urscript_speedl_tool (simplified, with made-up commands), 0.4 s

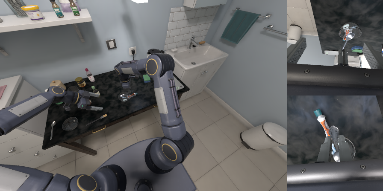R -113 595 516, 12 99 1, 4 0 -100, 13. L -304 537 366, 60 74 31, -45 -1 89, 110. Camera 705, 0 79 62, 100 0 0

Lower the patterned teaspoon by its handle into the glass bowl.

right: speedl(in_tool([-0.009, 0.000, 0.085, 0.02, -0.10, 0.06]), a=5)
right: rq_move(232)
left: speedl(in_tool([0.000, 0.000, 0.000, 0.00, 0.00, 0.00]), a=5)
left: rq_move(0)
